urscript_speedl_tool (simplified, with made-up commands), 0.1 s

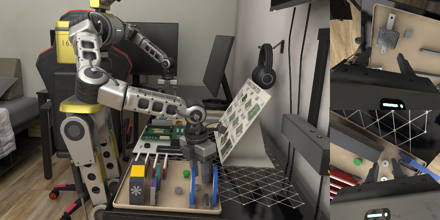R 115 418 843, 14 98 10, 57 0 -82, 36. L 22 378 1706, 0 100 0, 99 0 -10, 72. Base. Camera 1228, 1 25 97, 100 -2 0

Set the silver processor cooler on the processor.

right: speedl(in_tool([0.000, 0.000, 0.000, 0.00, 0.00, 0.00]), a=5)
right: rq_move(171)
left: speedl(in_tool([0.071, -0.001, -0.004, 0.00, 0.00, 0.00]), a=5)
left: rq_move(87)
set_base([0.000, 0.000, 0.00])
